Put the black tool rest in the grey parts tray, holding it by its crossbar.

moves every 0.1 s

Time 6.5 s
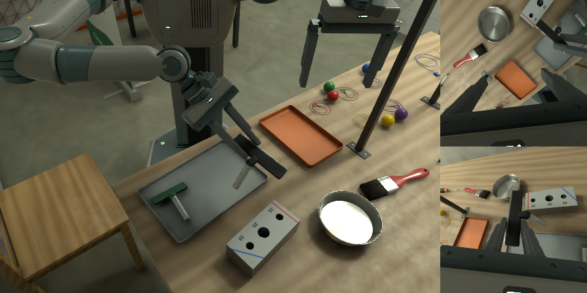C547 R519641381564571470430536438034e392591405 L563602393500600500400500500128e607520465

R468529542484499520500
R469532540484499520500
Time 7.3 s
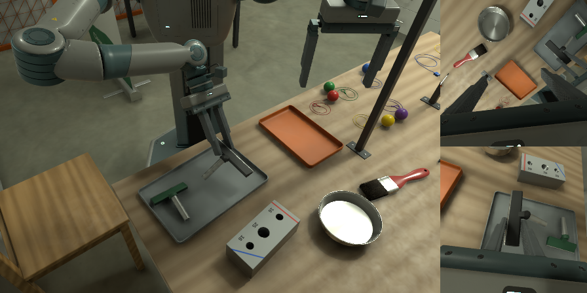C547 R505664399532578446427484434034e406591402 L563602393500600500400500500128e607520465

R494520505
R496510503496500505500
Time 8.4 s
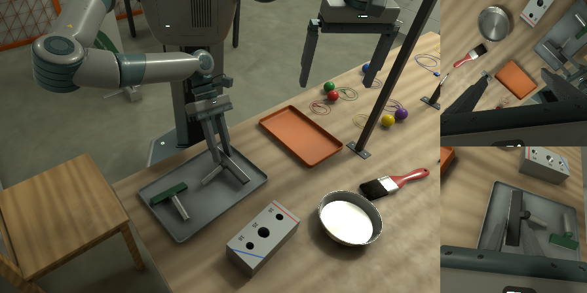C547 R504671399526577442427476435034e414595402 L563602393500600500400500500128e607520465

hold
R499502501500500499500
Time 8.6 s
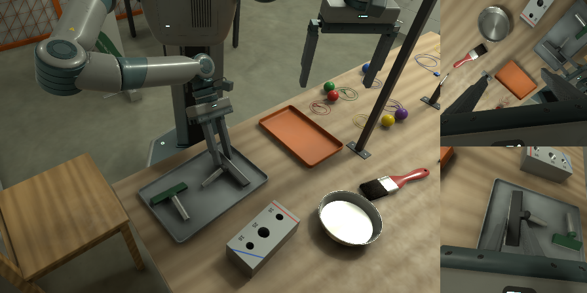C547 R505674399526577442427476435034e414597402 L563602393500600500400500500128e607520465

hold
hold
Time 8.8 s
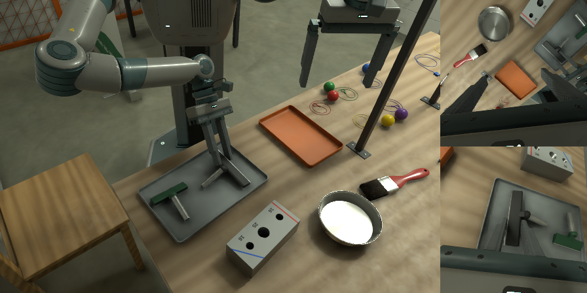C547 R505674399527577442427477435034e414597402 L563602393500600500400500500128e607520465

hold
R499499501500500500510
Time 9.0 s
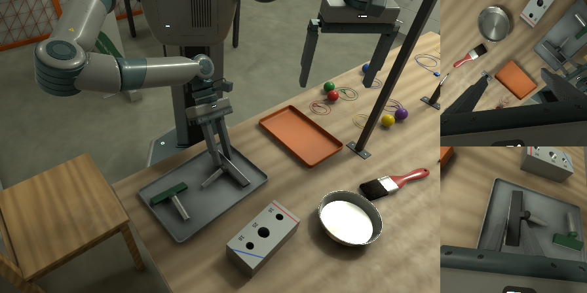C547 R505674399527577442427477435034e414597402 L563602393500600500400500500128e607520465

R499499501500500500503
R499498501500500500508
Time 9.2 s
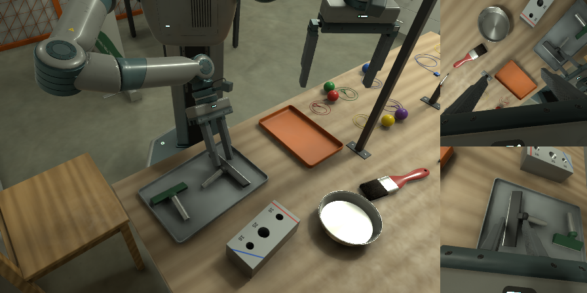C547 R505674399527577442427477435037e414597402 L563602393500600500400500500128e607520465

R499492501
R499482501
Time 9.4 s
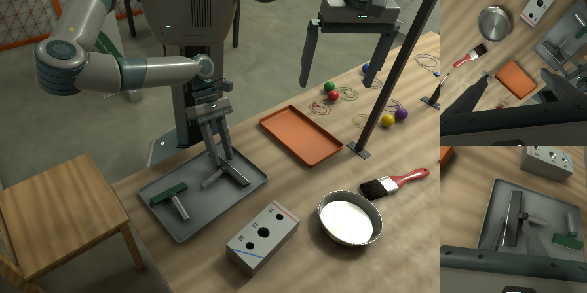C547 R505674399527577443427477435043e414597402 L563602393500600500400500500128e607520465

R499465503
R498450505
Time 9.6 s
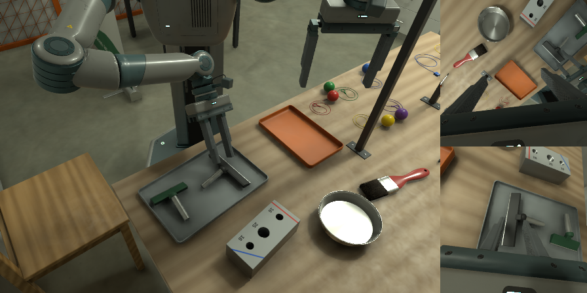C547 R505670399527577442427477435043e414594402 L563602393500600500400500500128e607520465

R496440507
R495437509
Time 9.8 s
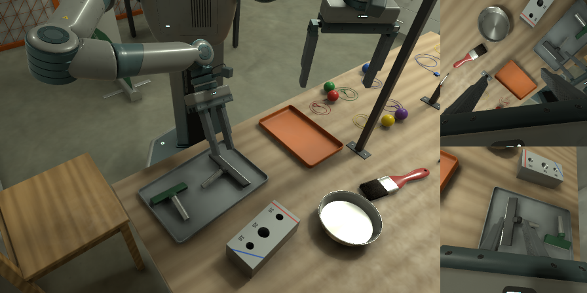C547 R504662400527577442427477435043e413588402 L563602393500600500400500500128e607520465

R495443510
R496453509
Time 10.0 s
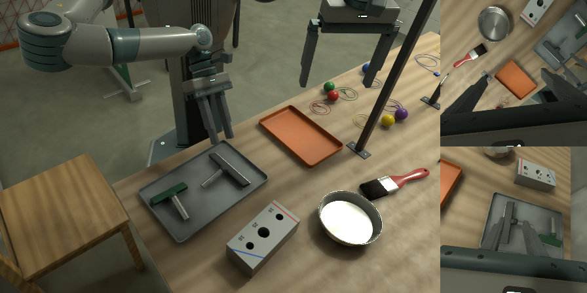C547 R504654401527577442427477435043e413580402 L563602393500600500400500500128e607520465

R497469507
hold
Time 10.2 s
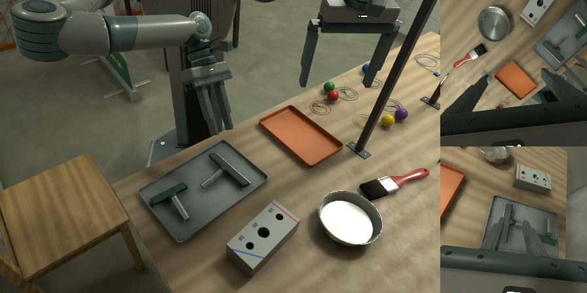C547 R503646402527577443427477435043e412576402 L563602393500600500400500500128e607520465

R498493502
hold
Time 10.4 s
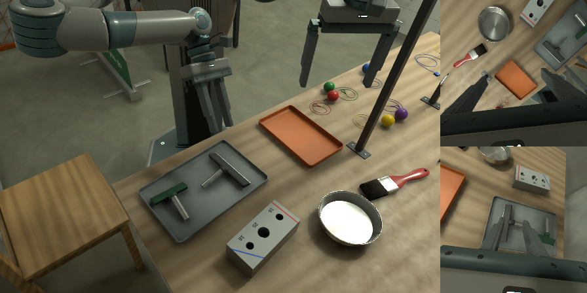C547 R503645402527577442427477435043e412574402 L563602393500600500400500500128e607520465

hold
hold
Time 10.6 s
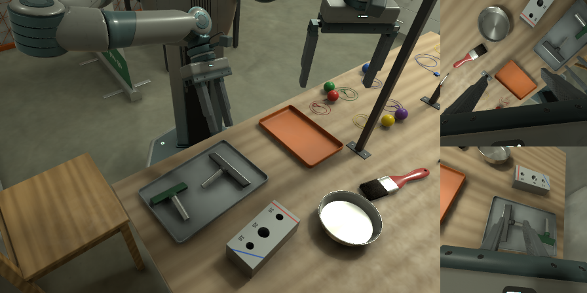C547 R503645402527577442427477435043e412574402 L563602393500600500400500500128e607520465

hold
hold
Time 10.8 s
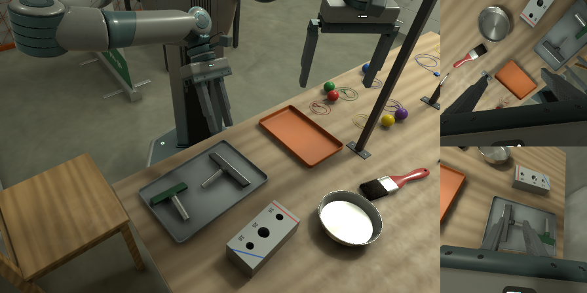C547 R503645403527577442427477435043e412574403 L563602393500600500400500500128e607520465

hold
hold
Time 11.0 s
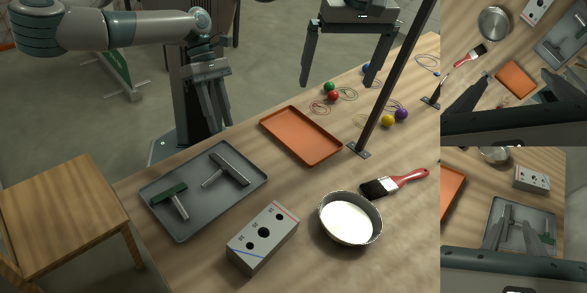C547 R503645403527577442427477435043e412574403 L563602393500600500400500500128e607520465

hold
hold
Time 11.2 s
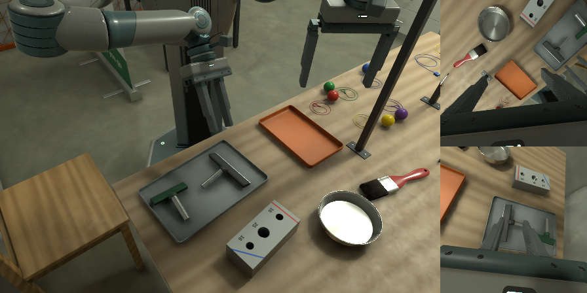C547 R503645402527577442427477435043e412574403 L563602393500600500400500500128e607520465

done
